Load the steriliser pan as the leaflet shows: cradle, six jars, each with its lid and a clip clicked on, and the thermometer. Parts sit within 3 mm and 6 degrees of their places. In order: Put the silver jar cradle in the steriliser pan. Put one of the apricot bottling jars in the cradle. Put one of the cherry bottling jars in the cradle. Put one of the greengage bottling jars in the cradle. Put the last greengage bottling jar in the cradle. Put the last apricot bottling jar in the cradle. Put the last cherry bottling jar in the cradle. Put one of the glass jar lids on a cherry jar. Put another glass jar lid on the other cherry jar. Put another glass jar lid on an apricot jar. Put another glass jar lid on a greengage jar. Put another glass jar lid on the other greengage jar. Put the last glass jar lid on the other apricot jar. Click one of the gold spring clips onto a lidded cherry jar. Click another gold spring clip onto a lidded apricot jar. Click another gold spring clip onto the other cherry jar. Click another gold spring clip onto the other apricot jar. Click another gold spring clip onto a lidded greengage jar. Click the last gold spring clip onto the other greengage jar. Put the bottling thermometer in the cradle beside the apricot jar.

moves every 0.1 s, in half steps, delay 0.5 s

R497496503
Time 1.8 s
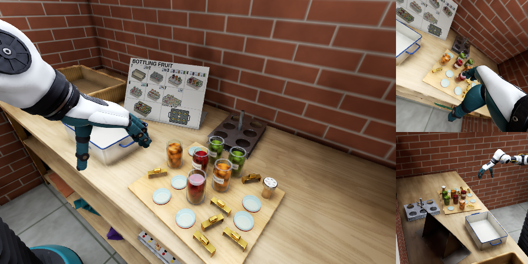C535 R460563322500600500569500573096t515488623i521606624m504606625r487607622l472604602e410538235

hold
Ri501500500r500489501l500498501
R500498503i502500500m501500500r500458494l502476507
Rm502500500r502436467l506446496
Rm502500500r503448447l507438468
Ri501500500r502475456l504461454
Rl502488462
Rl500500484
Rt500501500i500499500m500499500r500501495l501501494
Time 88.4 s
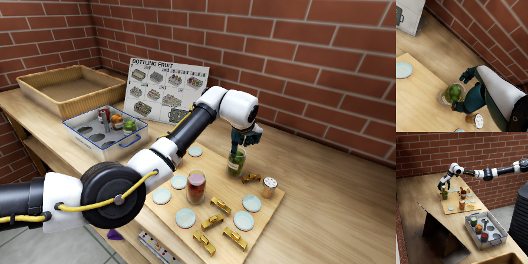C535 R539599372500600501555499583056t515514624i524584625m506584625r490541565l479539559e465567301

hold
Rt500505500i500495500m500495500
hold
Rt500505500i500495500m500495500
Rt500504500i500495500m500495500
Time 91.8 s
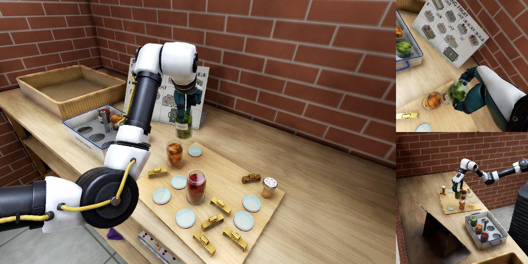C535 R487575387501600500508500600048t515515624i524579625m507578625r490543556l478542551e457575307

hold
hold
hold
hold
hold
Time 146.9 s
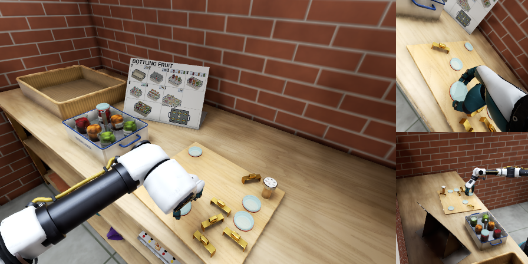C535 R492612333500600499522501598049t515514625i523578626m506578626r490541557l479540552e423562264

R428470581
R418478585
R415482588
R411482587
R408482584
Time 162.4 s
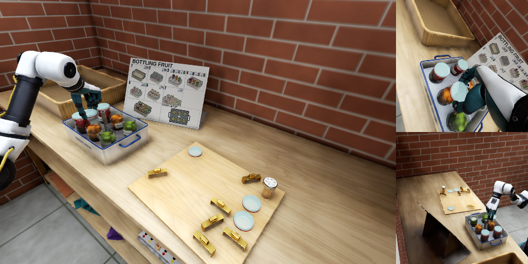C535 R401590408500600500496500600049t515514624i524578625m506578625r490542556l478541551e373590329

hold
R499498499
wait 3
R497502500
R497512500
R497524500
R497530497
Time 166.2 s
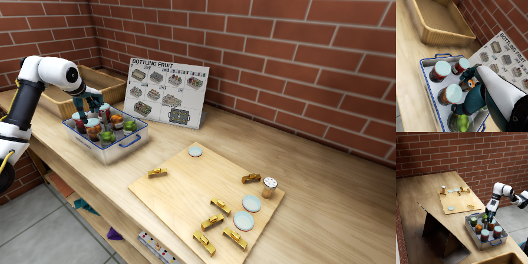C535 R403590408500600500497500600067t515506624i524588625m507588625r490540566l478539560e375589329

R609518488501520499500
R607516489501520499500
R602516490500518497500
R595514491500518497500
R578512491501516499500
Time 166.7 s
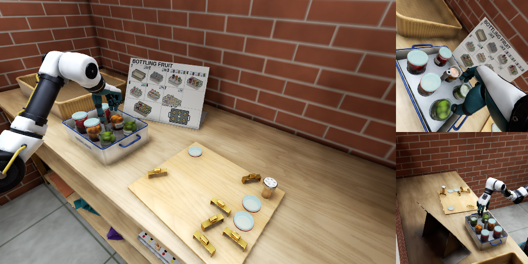C535 R426590406499600500512500599068t515506624i524588625m507589625r490540566l478539560e388582325

R561508492501512499500
R541504495501508499500
R524502498
hold
R501496499
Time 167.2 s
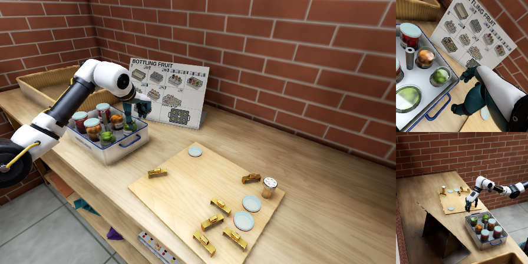C535 R450595404499600500527501596068t515506624i524588625m507589625r490540566l478539560e396573324

hold
R497496497
hold
B500497500
B501489500
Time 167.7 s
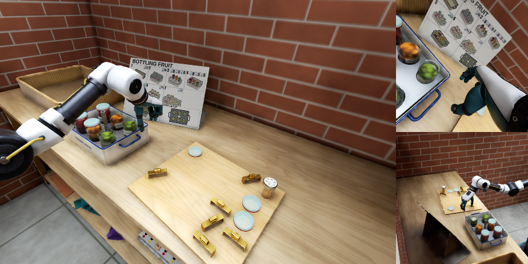C535 R457596403500600500530500595068t515506624i524588625m507589625r490540566l478539560e398570325

B503478501
B504466501
B505456501
B505449500
B506446501
B506445501
B506447501
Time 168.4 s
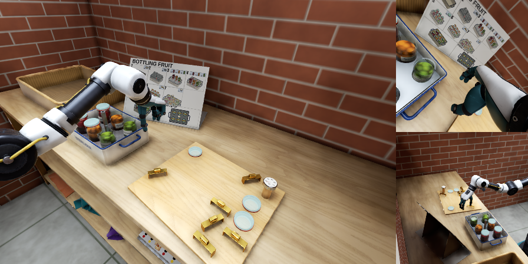C535 R464596402500600500530500595068t515506624i524588625m507589625r490540566l478539560e406569324

B505452500
B504461500
B503471501
B502484501
hold
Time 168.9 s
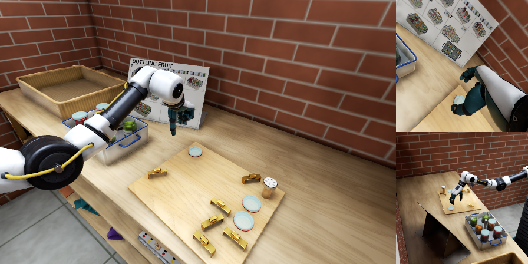C535 R491596398500600500530500595068t515506624i524588625m507589625r490540566l478539560e432570320

hold
hold
hold
hold
hold
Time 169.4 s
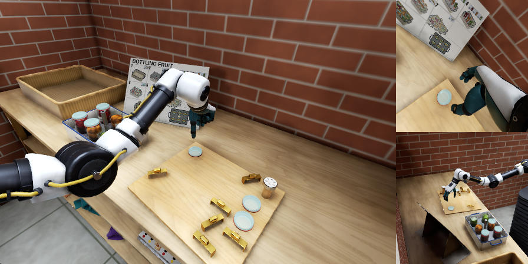C535 R504596397500600500530500595068t515506624i524588625m507589625r490540566l478539560e444570318

hold
hold
hold
hold
hold
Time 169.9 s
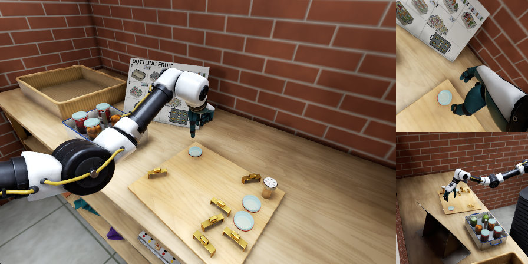C535 R504596397500600500530500595068t515506624i524588625m507589625r490540566l478539560e445570318

R497508497
R497522497
R496546496
R496558496
R496558496
R497540497
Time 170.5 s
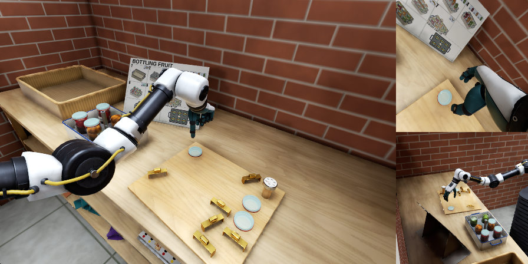C535 R503597397500600500530500595068t515506624i524588625m507589625r490540566l478539560e444570318

R496520499
R494508497
hold
R497498497
hold
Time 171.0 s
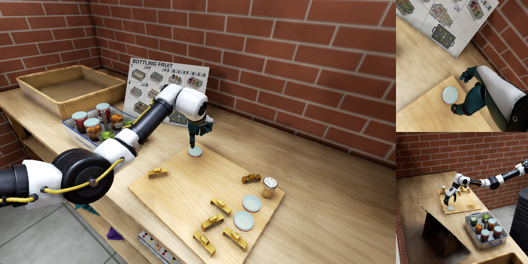C535 R503609396500600500530500595068t515506624i524588625m507589625r490540566l478539560e443575316

hold
hold
hold
hold
R497494497
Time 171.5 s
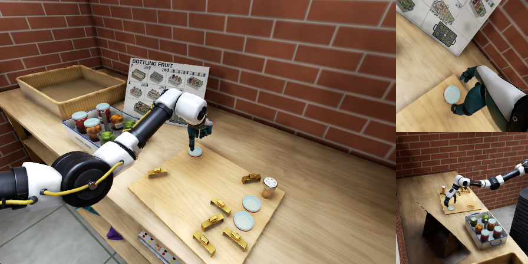C535 R503611396500600500530500595068t515506624i524588625m507589625r490540566l478539560e443576316

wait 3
R497504497t500504500i500498500m500499500
R497514497t500509500i499496500m500496500r500500499l500500499
R497530497t500504500i500498500m500498500r500500501l501500500
R496538499t500499500m500498500
R496536499r500500501
R497528497
R497518497
R497514497
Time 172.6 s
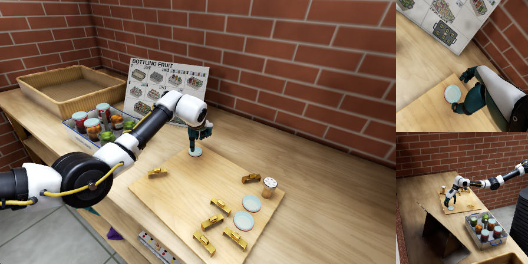C535 R503614396500600500530500595059t515512624i524585625m506586625r490540565l479539559e443576315

hold
hold
hold
Rt500506500i500495500m500495500
hold
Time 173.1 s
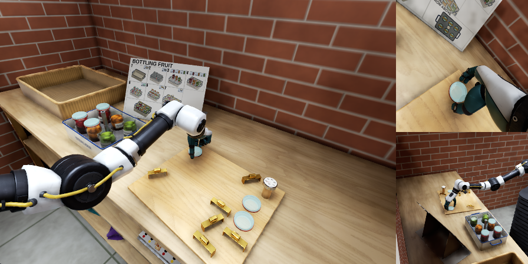C535 R503622396500600500530500595062t515508624i524585625m506586625r490540566l479539560e442578315

Ri500495500m500495500
Rt500504500i500495500m500495500
R497496497t500499500i500495500m500495500
Ri499500500m499500500
Rt500506500i499499500m500499500r500500499l500500499
Rt501514499i499497500m500498499r500500497l500500497
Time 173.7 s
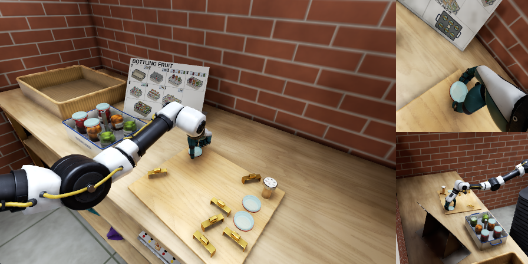C535 R503622396500600500530500595053t515513624i524581625m506581625r490540566l479539560e442578315

Rt501517498i500494499m500494498
Rt501514498i500493499r500500497
Rt501514498i500491499m500491498r500500497l501500498
Rm500492499r500500497l501500498
Rr500500497l501500498
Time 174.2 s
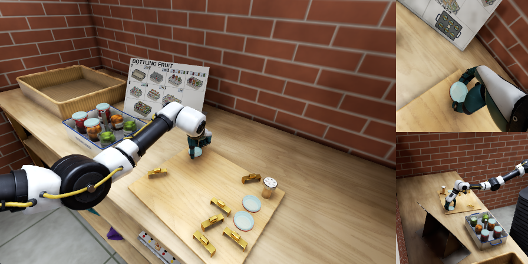C535 R503622396500600500530500595051t515514624i523580625m506579625r490540565l479539559e442578315

Rr500500497l500500498
hold
R496494499r500501497l500500498
R493484499
R486472500
R465454505r499501499l500501499
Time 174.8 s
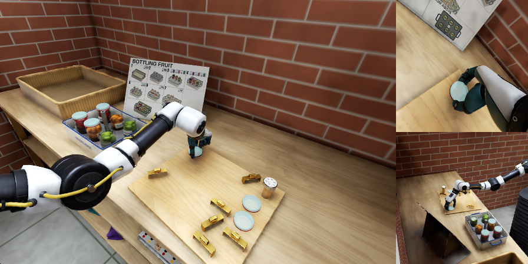C535 R503622396500600500530500595049t515515624i524579625m506579625r490540560l479539555e442578315

R441442512
R418432521
R404432524r500502499l500501499
R396430527
R396432527
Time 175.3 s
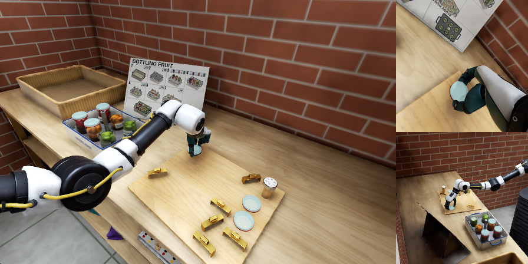C535 R501618397500600500530500595049t515515624i524579625m506578625r490541557l479540552e441579315

R392436529
R390448530
R385462530
R383470532
R383476532
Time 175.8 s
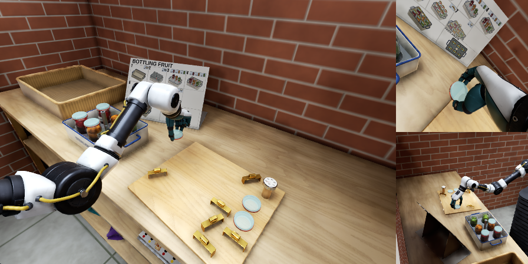C535 R478602403500600501530499595049t515515624i524579625m506578625r490543556l478541551e432585319

R390478530
R404480524
R424484518
R449488512
R468492508
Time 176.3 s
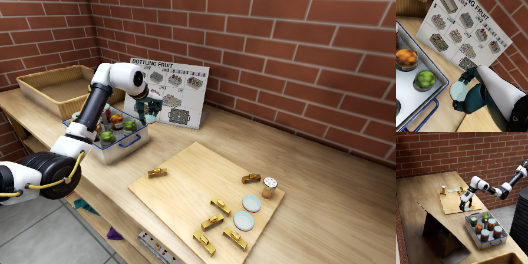C535 R451594411500600500530500595049t515515624i524579625m506578625r490543556l478541551e413586328

R484494502
hold
hold
hold
hold
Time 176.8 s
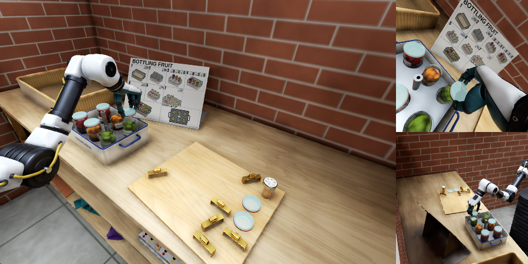C535 R434591416500600500530500595049t515515624i524579625m506578625r490543556l478541551e400584332

hold
R497498500
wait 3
R499502499
R499512499
R500524497
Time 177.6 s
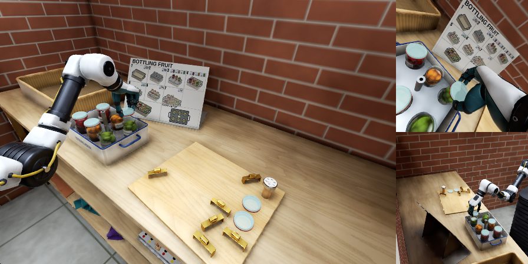C535 R434591417500600500530500595049t515515624i524579625m506578625r490543556l478541551e400584332

R500530497
R499526499
R499520499
R499512499
R499510499
hold
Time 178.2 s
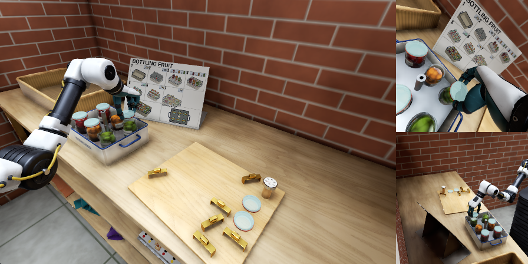C535 R434596416500600500530500595049t515515624i524579625m506578625r490543556l478541551e400587331

hold
R496498499499500499500
hold
hold
hold
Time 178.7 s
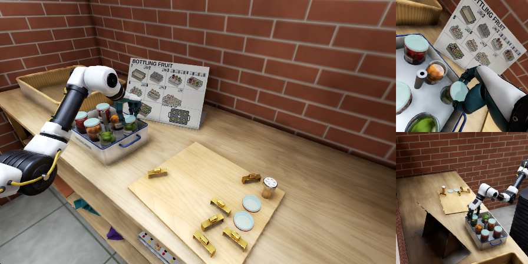C535 R434600417500600500530500595049t515515624i524579625m506578625r490543556l478541551e400588329

R499498499t500508499i499496499m500496499
Rt499500500i500499500m500499500
Rt500498500i500502500m500502500
Rt500497500i500504500m500504500
hold
Ri500502500
Rr500500503l500500502
Rr500499504l500499503
Rr500498507l501498506
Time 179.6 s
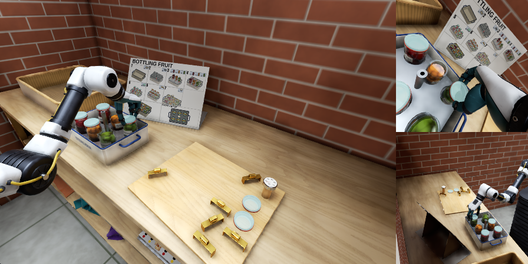C535 R434600417500600500530500595053t515512624i524580625m506580625r490543556l478541551e399588329

hold
Ri499500500r500500503l500500503
Rr500500502l500500502
Rr500500502l500500502
R497494497t500499500i500501500m500502500
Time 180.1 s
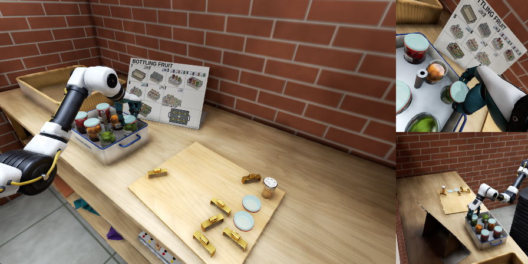C535 R434600417500600500530500595057t515511624i524583625m506582625r490542559l478541553e399588329

R497484497
R501474496500502500500t500495500i500505500m500506500r500499501
R513462490501506499500t500495500
R529460478501510499500
R553472459500518500500m500501500
R574488446500526500500
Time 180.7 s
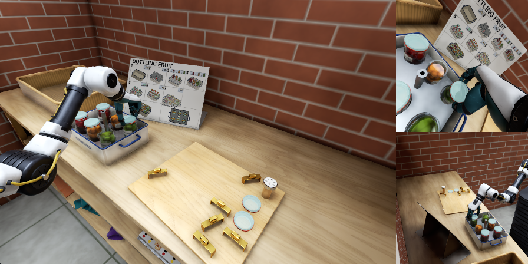C535 R434600416500600500530500595058t515510624i523583625m506583625r490541565l478539559e399588329

R589500436500532500500
R595500433500536500500
R598502430500536500500
R598500430500536500500
R599502429500536500500
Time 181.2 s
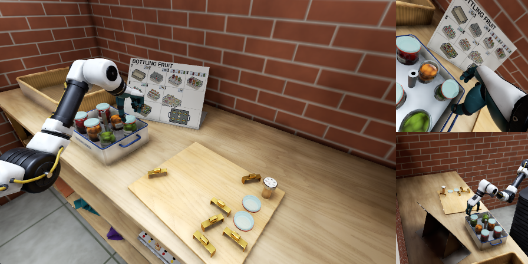C535 R442593411500600500539500592068t515506624i523588625m506588625r490540566l478539559e406588328

R598502430499536499500
R598502430499534499500
R598500430500534500500
R598500430500536500500
R598500430500536500500
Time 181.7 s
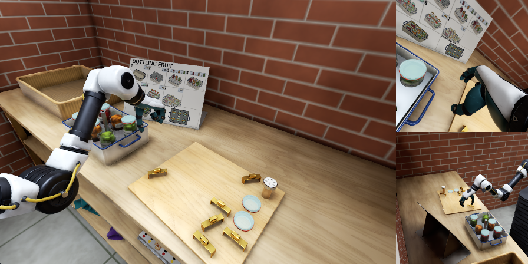C535 R466594395500600501564500577068t515505624i523588625m506588625r490540566l478539559e422593318

R596502429499536499500
R596500429499534499500
R598502430500536500500
R598502430501536499500
R598502430501536499500
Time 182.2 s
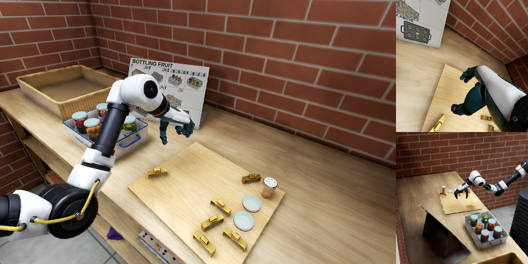C535 R491596377500600500584500554068t515505624i523588625m506588625r490540566l478539559e438592305

R596500432500534497500
R592498433499534499500
R585502438499532499500
R581514442500530500500
R574528446501526499500
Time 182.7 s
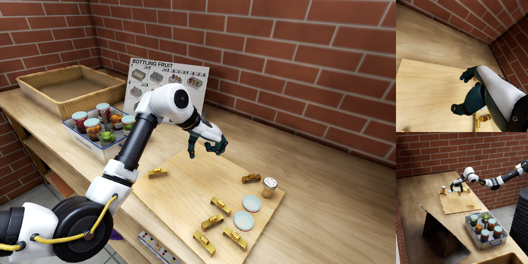C535 R515597360500600500596500526068t515505624i523588625m506588625r490540566l478539559e451586294

R561538454500522497500
R549542461500520497500
R532536475499512499500
R515528487500506500500
R503518494
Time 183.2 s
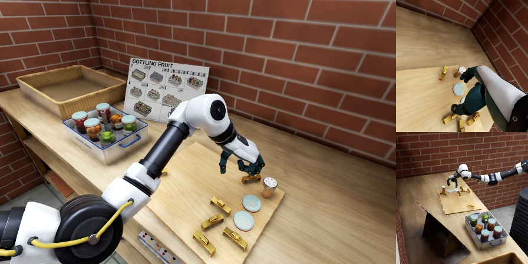C535 R538600345499600500600501499068t515505624i523588625m506588625r490540566l478539559e457578292

R497508497500502497500
R496502499
hold
hold
hold
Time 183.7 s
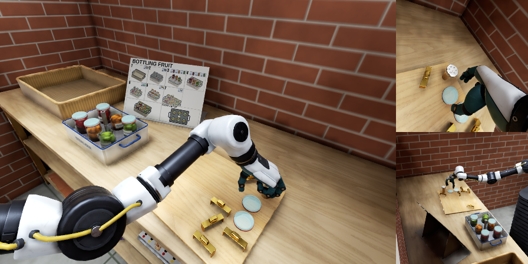C535 R547609338499600500599501488068t515505624i523588625m506588625r490540566l478539559e458576294

hold
hold
R494494497
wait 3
R496504499t500501500i500499500
R493514499t500506500i500497500m500498500
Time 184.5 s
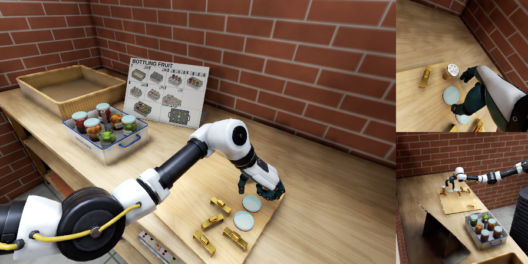C535 R548611338501600500599499487068t515505624i523588625m506588625r490540566l478539559e457577294

R493530499t500503500m500497500
R493538499t500506500i500497500m500497500
R493538499t500499500i500499500
R494530497t500499500
R497518497
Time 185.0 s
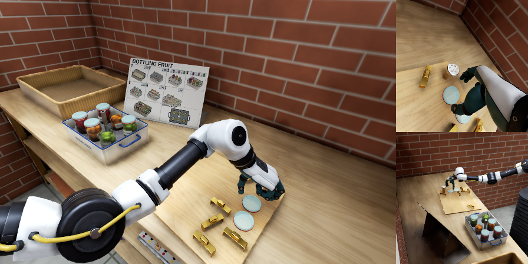C535 R547612338500600500599499487066t515507624i523587625m506588625r490540566l478539559e457578293

R497512497
hold
R496498499
hold
Rt500505500i500495500m500495500
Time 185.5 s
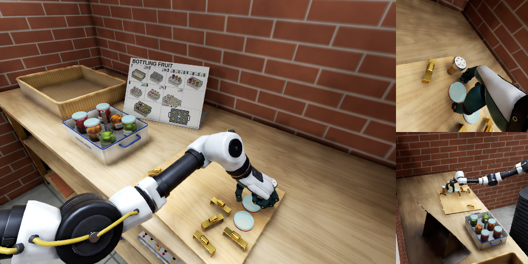C535 R547621338500600500599500487061t515509624i523585625m506585625r490540566l478539559e456580293

hold
Rt500505500i500495500m500495500
Rt500504500i500495500m500495500
Rt500499500i501500500m500495500
Rm501500500
Rt500506500i500498500m500499500r500500499
